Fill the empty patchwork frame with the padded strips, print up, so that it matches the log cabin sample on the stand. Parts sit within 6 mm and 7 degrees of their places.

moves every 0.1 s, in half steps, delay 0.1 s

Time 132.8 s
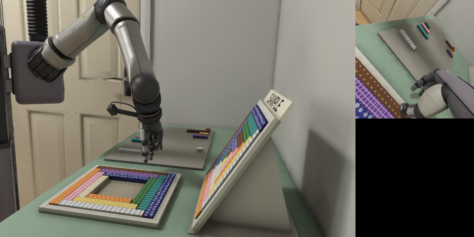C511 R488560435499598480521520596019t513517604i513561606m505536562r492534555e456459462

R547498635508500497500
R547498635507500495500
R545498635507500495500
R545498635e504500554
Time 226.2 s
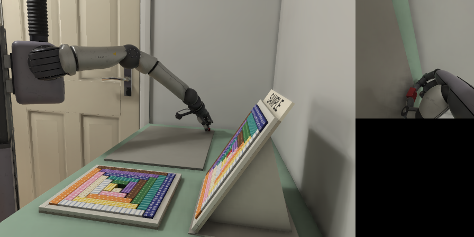C511 R543568558549586488523500597008t515524590i515552592m505537559r492534553e459491518

R474458441502518500500m500500498r500501498
R460468417500524500500
R448482406498526502500
R441494395498530502500
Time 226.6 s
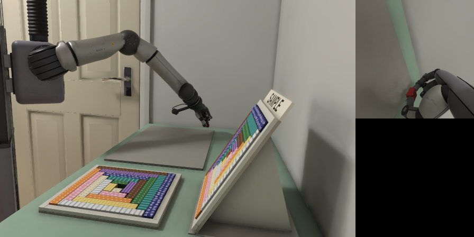C511 R540562548548586484533499594008t515524590i515552592m505537557r492535550e459479513

R441498385498532500500
R444496377498536498500
R445494370500538498500
R445494368500540500500e469470512
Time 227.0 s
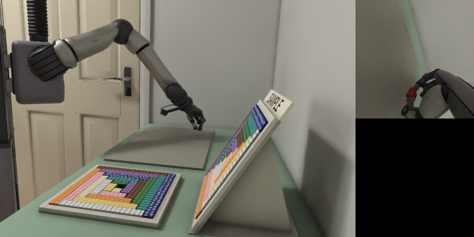C511 R531562532544587477547500588008t515524590i515552592m505537556r492535550e452469516

R445496370500538500500e481468495
R444498373498538500500e490470485
R442498373498538500500
R442498373498538500500
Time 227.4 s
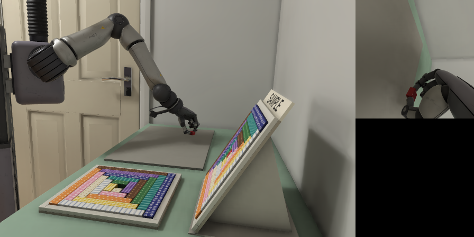C511 R522562510538587468565500576008t515524590i515552592m505537556r492535550e449464517

R442498373498538500500
R444498373500538500500
R444498373500538500500
R444500373500536500500
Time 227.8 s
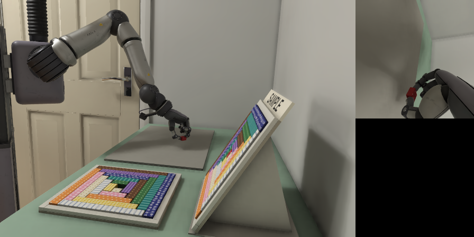C511 R511562486529587460581500559008t515524590i515552592m505537556r492535550e448461515

R442500373498536500500
R442500373498536500500
R442498373498538500500
R444498373500538500500
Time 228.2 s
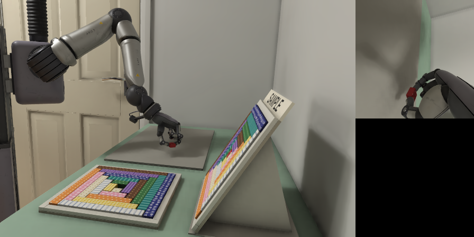C511 R502562465521587454591500541008t515524590i515552592m505537556r492535550e452461509

R444498373500538500500
R444498373500538500500
R443498371498538500500
R441498371498538500500
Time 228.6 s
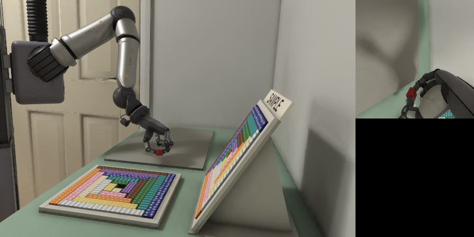C511 R493562444510587451598500520008t515524590i515552592m505537556r492535550e456461499

R441498371498536500500
R444500373500536500500
R444500373500536500500
R447502378500536500500
